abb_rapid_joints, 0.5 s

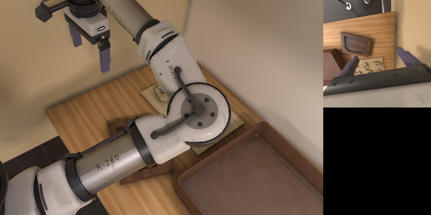R joints 26 107 -68 111 -65 104 -89, 582 228 1076, 0 0 -100, 0 100 0, 110. Torso joints 599. Base. Camera 323 -242 1530, 48 40 -78, 73 -68 10
MoveAbsJ [25.9,107.5,-67.5,110.8,-64.8,103.6,-88.6], vmax, fine, tool0;
g_MoveTo 110.0;
Set_torso [598.9];
Set_base [0.0,0.0,0.0];

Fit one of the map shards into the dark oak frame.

MoveAbsJ [26.9,104.2,-79.3,97.2,-74.4,98.5,-107.2], vmax, fine, tool0;
